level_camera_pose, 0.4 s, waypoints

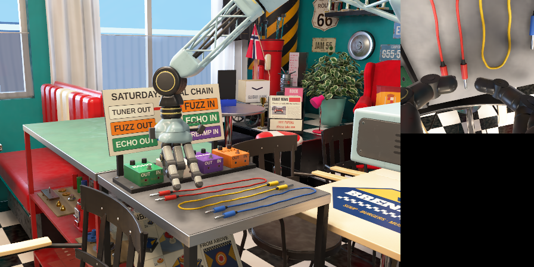R -73 373 1143, 4 100 -8, 36 -9 -93, 25, tips 0 -27 158, 30 124 157, 0 21 160, -30 124 157. Camera 436, 0 21 98, 100 -1 0
R482593536504600492536491407025t500500500i500500500m500500500r500500500

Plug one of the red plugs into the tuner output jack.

R482594536504600492539491408024t500502500i500502499m500501500r500502499
